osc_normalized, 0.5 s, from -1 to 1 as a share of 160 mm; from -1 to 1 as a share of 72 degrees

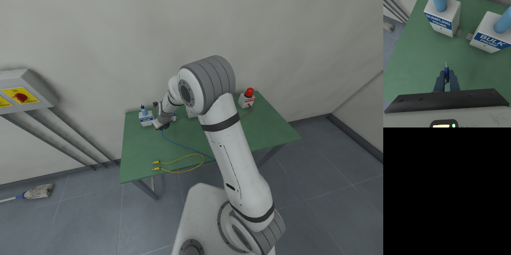R 417 491 108, 12 37 -92, 86 -50 -8, 11. Base. Head 16 52. Camera -4 171 735, 60 17 -78, 28 -96 0

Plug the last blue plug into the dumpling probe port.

[0.019, 0.546, -0.131, 0.014, 0.028, -0.261, 1.00, 0.000, 0.000, 0.000, 0.000, 0.000]
